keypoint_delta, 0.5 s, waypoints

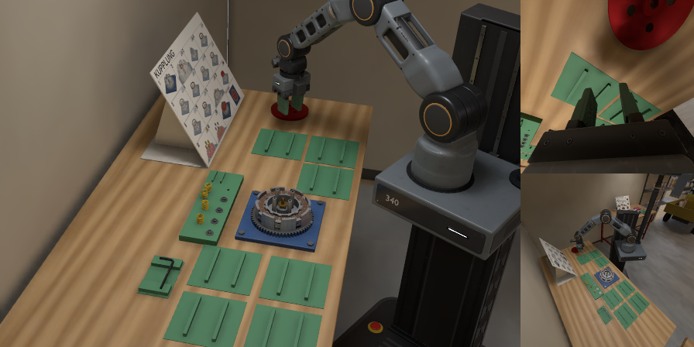R 121 1007 1819, 0 100 -1, 82 1 58, 38. Base. Camera 1088, 2 56 83, 100 -4 0

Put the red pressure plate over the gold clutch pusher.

R507525616501500500500499502 B500500500
